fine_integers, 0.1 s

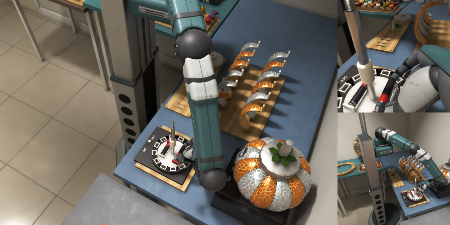R 262 -360 68, -65 7 -76, 12 99 -2, 29, tips 15 16 124, 15 77 126, 6 45 63. Base. Camera 419 -863 978, -23 56 -79, 92 38 0
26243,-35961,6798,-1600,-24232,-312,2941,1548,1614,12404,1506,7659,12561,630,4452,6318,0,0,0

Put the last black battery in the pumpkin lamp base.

25770,-36070,5567,-1610,-24427,-313,1452,1600,2631,12332,1608,6550,12420,632,4460,6318,1,0,0
